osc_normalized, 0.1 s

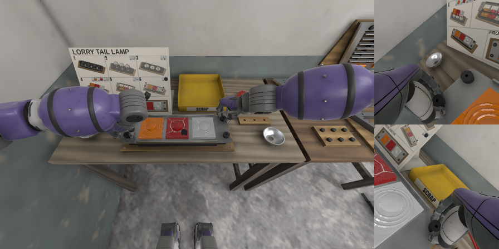R 470 -156 61, 0 0 -100, 94 34 0, 18, tips 14 29 124, 24 62 125, 6 62 124, -10 43 56. L 386 237 59, 0 -2 -100, -17 -99 2, 18, tips 15 -29 124, 24 -64 125, 6 -62 124, -10 -43 56. Base. Head 0 54. Camera 113 -1 511, 58 0 -81, 0 -100 0

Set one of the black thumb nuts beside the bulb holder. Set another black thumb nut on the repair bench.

[0.000, 0.000, 0.006, 0.000, 0.000, 0.000, 0.93, 0.000, 0.000, 0.000, 0.000, 0.000, 0.000, 0.000, 0.000, 0.000, 0.000, 0.000, 0.000, 0.000, -0.002, 0.008, -0.001, 0.005, 0.042, 0.92, 0.000, 0.000, 0.000, 0.000, 0.000, 0.000, 0.000, 0.000, 0.000, 0.000, 0.000, 0.000, 0.000, 0.000, 0.000, 0.000, 0.000]
